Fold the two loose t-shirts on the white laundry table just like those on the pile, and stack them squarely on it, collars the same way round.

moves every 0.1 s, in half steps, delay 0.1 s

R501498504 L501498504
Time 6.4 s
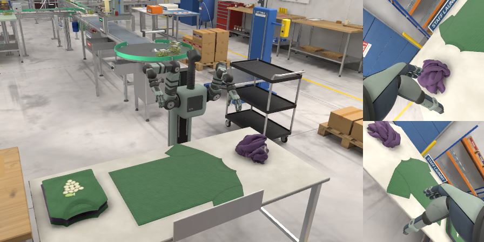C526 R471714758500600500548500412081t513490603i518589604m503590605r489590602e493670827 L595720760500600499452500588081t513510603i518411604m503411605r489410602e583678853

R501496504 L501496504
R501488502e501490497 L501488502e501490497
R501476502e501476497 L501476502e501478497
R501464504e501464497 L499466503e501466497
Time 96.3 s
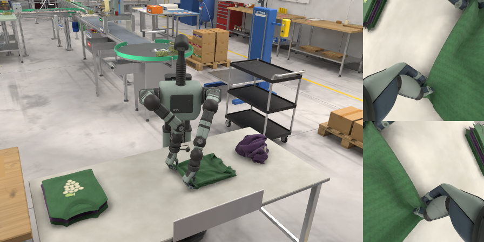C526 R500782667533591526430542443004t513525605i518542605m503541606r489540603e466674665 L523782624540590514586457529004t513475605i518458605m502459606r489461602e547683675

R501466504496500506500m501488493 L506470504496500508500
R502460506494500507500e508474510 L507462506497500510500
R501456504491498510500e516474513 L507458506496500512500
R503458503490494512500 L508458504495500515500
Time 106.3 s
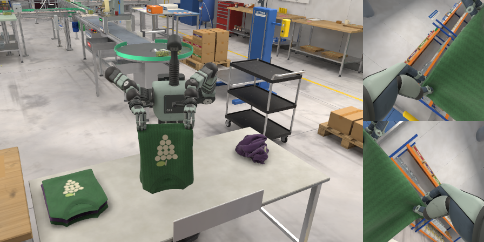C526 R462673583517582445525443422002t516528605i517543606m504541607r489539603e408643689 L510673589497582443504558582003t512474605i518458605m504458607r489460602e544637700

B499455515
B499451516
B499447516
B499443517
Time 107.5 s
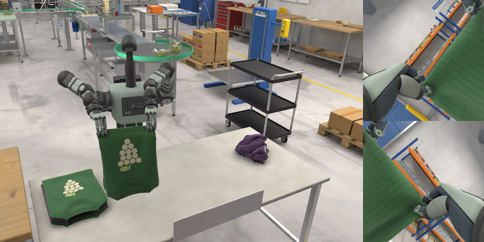C526 R419673567526582449536443427002t516528605i517543606m504541607r489539603e350643664 L466673581507582443491558581003t512474605i518458605m504458606r489460603e483637696

B499433522
B499434521
B499435520
B499437520
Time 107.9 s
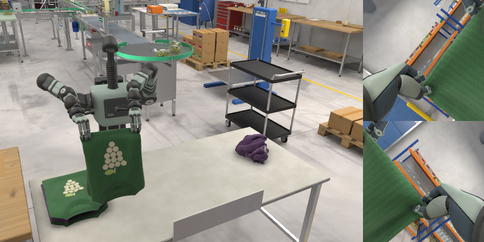C526 R403673559529582451541443429002t516528605i517543606m504541607r489539603e328643651 L449673576510582443486557581003t511474605i518458605m504458606r489460603e458637691

B498440519
B498442518
B499444517
B499448517
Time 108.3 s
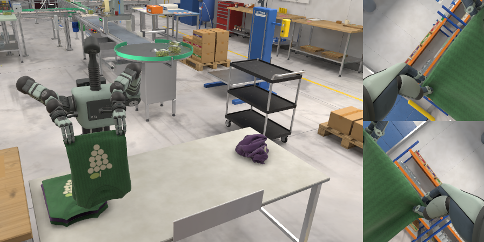C526 R389673551532582452545443431002t516528605i517543606m504541607r489538603e309643639 L433673570513582444481557580003t511474605i518458605m504458606r489460603e437637686

B499452516
B499456514
B499461512
B499465511
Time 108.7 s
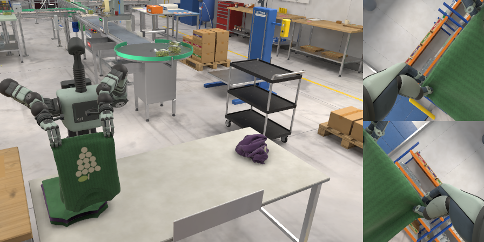C526 R378673544534582454548443434002t516528605i517543606m504541607r489538603e294643628 L421673565516582445478557579003t511474605i518458605m504458606r489460603e419637681

B499469510
B499474508
B499480506
B500485505
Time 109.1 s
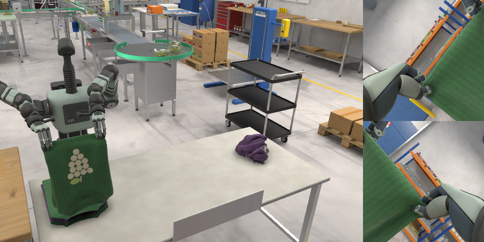C526 R371673539535582455550443435002t517528605i517543606m504541607r489538603e285643620 L414673561518582445475558578003t511474605i518458605m504458606r489460603e408637678

B500490504
hold
hold
hold
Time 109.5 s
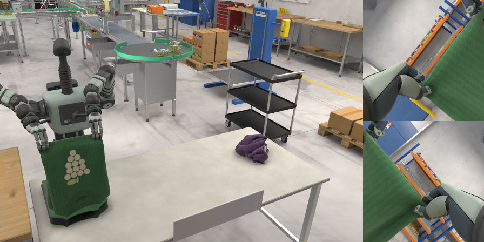C526 R369673537536582455551443436002t517528605i517543606m504541607r489538603e282643618 L412673560518582445474557578003t511474605i518458605m504458606r489460603e405637676

hold
hold
hold
R499498503
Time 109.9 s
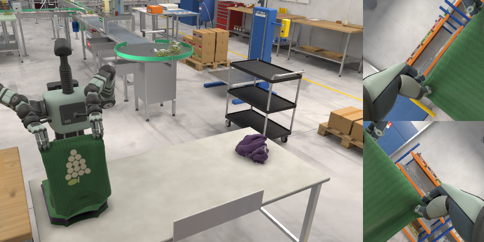C526 R369673538536582455551443436002t517528605i517543606m504541607r489538603e282643618 L412673561518582445474558578003t511474605i518458605m504458606r489460603e405637676

hold
hold
hold
hold
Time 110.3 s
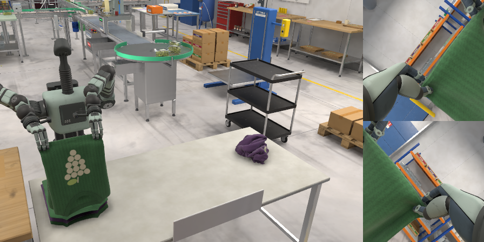C526 R369673537536582455551443436002t517528605i517543606m504541607r489538603e282643618 L412673560518582445474557578003t511474605i518458605m504458606r489460603e405637676

hold
hold
hold
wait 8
R507500495497500499500 L507502495497500499500
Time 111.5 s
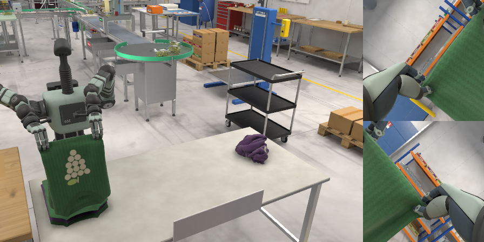C526 R369673538536582455551443436002t517528605i517543606m504541607r489538603e282643618 L412673560518582445474558578003t511474605i518458605m504458606r489460603e405637676

R513504484495500498500 L513506484495500498500
R519514471494500496500 L522514473491500499500
R523522466492502495500 L527522464489500498500
R523530466490502491500 L528532466488502496500
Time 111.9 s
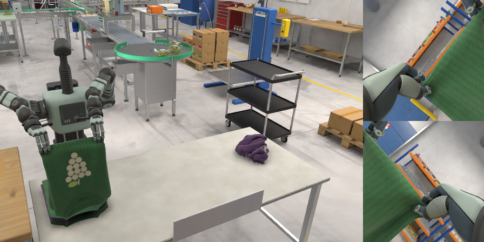C526 R372675533537580452549440438002t517528605i517543606m504541607r489538603e284645616 L415675556519579442475561575003t511474605i518458605m504458607r489460603e405640673

R519536471490500491500 L522538473488502496500
R512544481492500495500 L515544484490500497500
R507548489 L507548491
R505552496497500499500 L507552495497500499500
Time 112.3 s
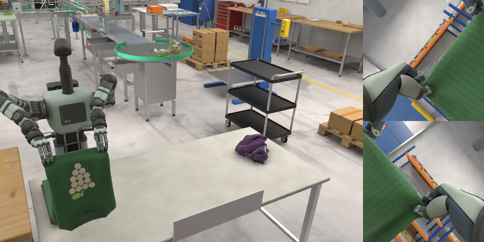C526 R376684526540575447546434441002t517528605i517544606m504541607r489538603e288650610 L419684549520575437477567571003t511474605i518458605m504458607r489460603e408647668

R505554496 L505554496
R503554497 L504556499
R502552499 L504554500
R501544504 L503544503
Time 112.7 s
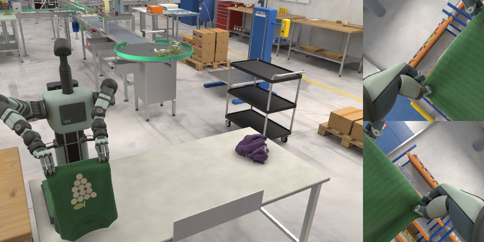C526 R377695525541574447546433441002t517528605i517544606m504541607r489538603e290655607 L420696548521574436477567571003t511474605i518458605m504458607r489460603e409652664

R500530504 L500530504
R500514504 L500514504
hold
hold
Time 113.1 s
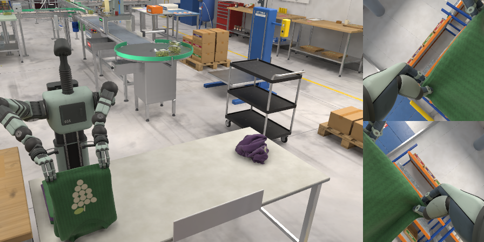C526 R377701525541574447546433441002t517528605i517544606m504541607r489538603e290658605 L420701547521574436477567571003t511474605i518458605m504458607r489460603e409655662

hold
hold
L502498506
R501496504 L503496507
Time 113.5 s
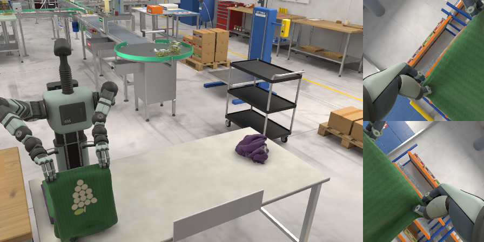C526 R377701525541574447546433441002t517528605i517544606m504541607r489538603e291658605 L420701547521574436477567571003t511474605i518458605m504458607r489460603e409655662

R502496506 L505496507
hold
hold
hold
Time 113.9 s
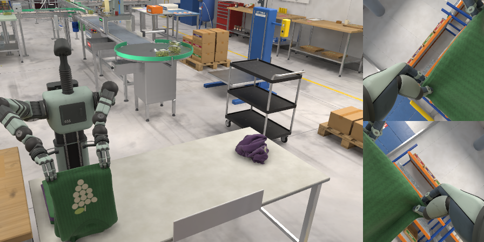C526 R377701525541574447546433441002t517528605i517544606m504541607r489538603e291658605 L420701548521574436477567571003t511474605i518458605m504458607r489460603e410655662

hold
L500498504
hold
hold
hold
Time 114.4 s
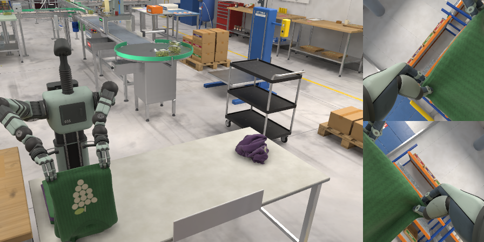C526 R377701525541574447546433441002t517528605i517544606m504541607r489538603e291658605 L420701548521574436477567571003t511474605i518458605m504458607r489460603e410655662

hold
hold
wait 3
B492500500
B477500500
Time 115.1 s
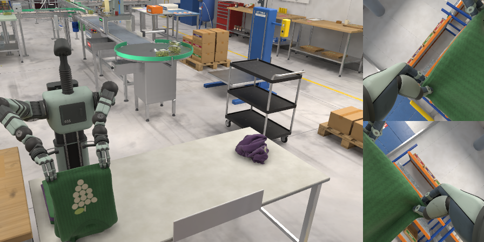C526 R377701525541574447546433441002t517528605i517544606m504541607r489538603e291658605 L420701548521574436477567571003t511474605i518458605m504458607r489460603e410655662

B461501500
B451501499
B447501499
B453501499
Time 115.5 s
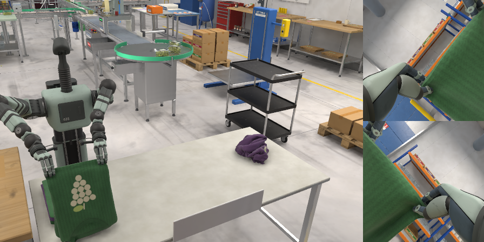C526 R371701537541574447546433441002t517528605i517544606m504541607r489538603e283658618 L414702559521574436477567571003t511474605i518458605m504458607r489460603e403654675

B466501500
B484501500
hold
hold
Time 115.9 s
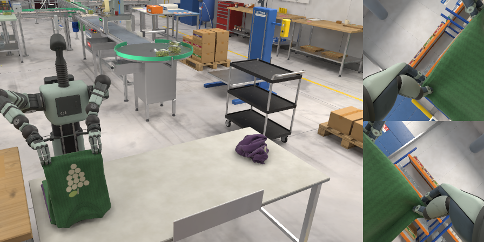C526 R362700552541574447545433442002t517528605i517544606m504541607r489538602e278659631 L405700575521574436478567570003t511474605i518458605m504458607r489460603e396656687

hold
hold
hold
hold
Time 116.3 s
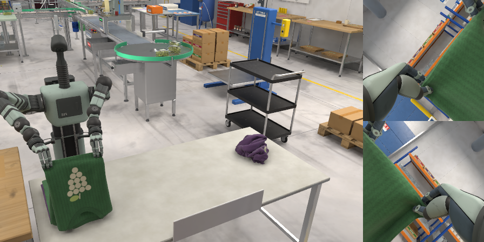C526 R364702549541575447546433441002t517528605i517544606m504541607r489538602e277658630 L407702572520574436477567571003t511474605i518458605m504458607r489460603e396655687

hold
hold
hold
hold
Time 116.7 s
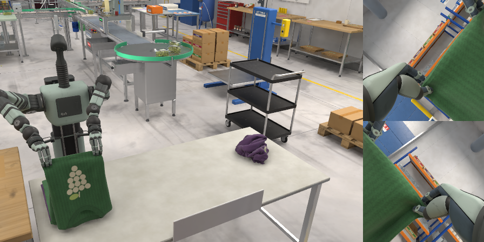C526 R363701550541574447546433441002t517528605i517544606m504541607r489538602e277658631 L406701573520574436477567571003t511474605i518458605m504458607r489460603e396655687

hold
hold
hold
hold
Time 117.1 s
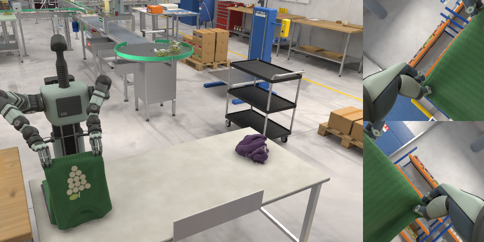C526 R363701550541574447546433441002t517528605i517544606m504541607r489538602e277658631 L406701573521574436478567571003t511474605i518458605m504458607r489460603e396655687

hold
hold
hold
R496502512 L498504511
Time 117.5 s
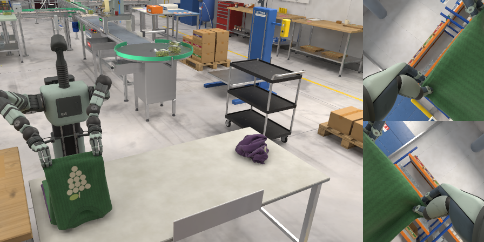C526 R363701550541574447546433441002t517528605i517544606m504541607r489538602e277658631 L406701573520574436477567571003t511474605i518458605m504458607r489460603e396655687

R492510518 L494512517
R488520526 L488520526
R486526531501500502500 L485524533501500502500
R483528534 L484528536
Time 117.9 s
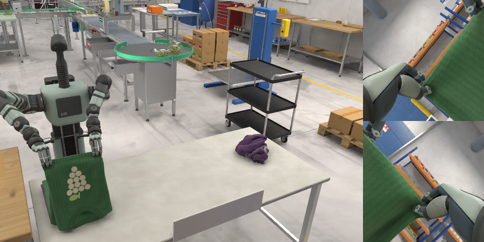C526 R362704553541574447546433441002t517528605i517544606m504541607r489538602e275658631 L405704575521574436478567571003t511474605i518458605m504458607r489460603e397654688

R484528536503500501500 L484528536
R483530534 L485530535502500499500
R485530533 L485530533503500501500
R485530533 L485530533
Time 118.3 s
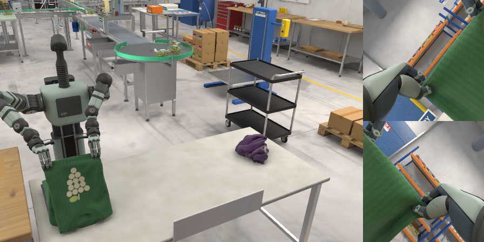C526 R358710560540575448546434440002t517528605i517544606m504541607r489538602e271659631 L401710582520575437477566571003t511474605i518458605m504458607r489460603e397652689

R484530536 L484530536
R483530534503500501500 L484530536502500499500
R485528533 L485528533
R487522528 L487522528
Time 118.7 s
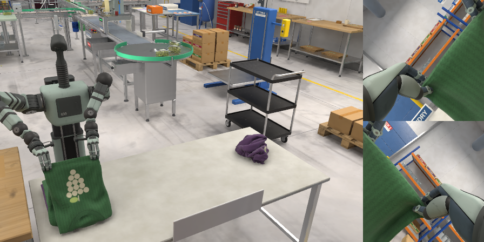C526 R355717566540576449546435440002t517528605i517544606m504541607r489538602e267660631 L398717589520576438477565572003t511474605i518458605m504458607r489460603e397652690

R491516521 L491516522501500502500
R496506512 L496508512
L500502506
hold
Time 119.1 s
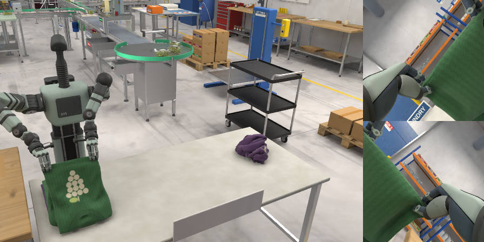C526 R353721570539576449546435439002t517528605i517544606m504541607r489538602e265661631 L396721593519576438477565573003t511474605i518458605m504458607r489460603e397652690

hold
hold
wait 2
Le507506497
L500500504e537520501
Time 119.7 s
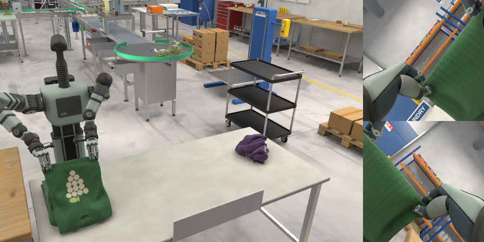C526 R353721570539576449546435439002t517528605i517544606m504541607r489538602e265661631 L396721593519576438477565573003t511474605i518458605m504458607r489460603e397652690

Le566538505
L501500504e577552507
L503498501500500500500e574558509
L501498502e565562508
